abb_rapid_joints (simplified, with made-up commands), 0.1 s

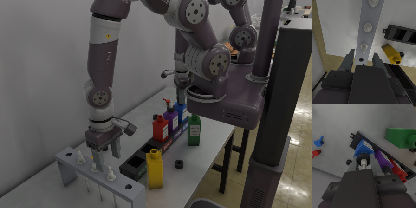R joints -17 21 49 110 119 1 33, 303 -112 171, 0 2 -100, -71 71 1, 37. L joints 56 29 21 115 1 15 -57, 242 461 229, 1 0 -100, 0 -100 0, 56. Torso joints 850. Base. Camera -177 809 688, 50 -73 -46, -83 -55 -3
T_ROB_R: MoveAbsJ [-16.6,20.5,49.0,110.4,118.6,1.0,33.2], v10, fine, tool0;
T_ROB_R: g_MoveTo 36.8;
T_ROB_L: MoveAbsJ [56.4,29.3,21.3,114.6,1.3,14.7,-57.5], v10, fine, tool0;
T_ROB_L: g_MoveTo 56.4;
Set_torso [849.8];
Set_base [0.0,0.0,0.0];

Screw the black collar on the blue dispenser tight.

T_ROB_R: MoveAbsJ [-17.2,19.5,50.7,109.2,118.6,0.2,33.1], v80, fine, tool0;
T_ROB_R: g_MoveTo 49.8;
Set_base [-0.2,-0.1,0.0];
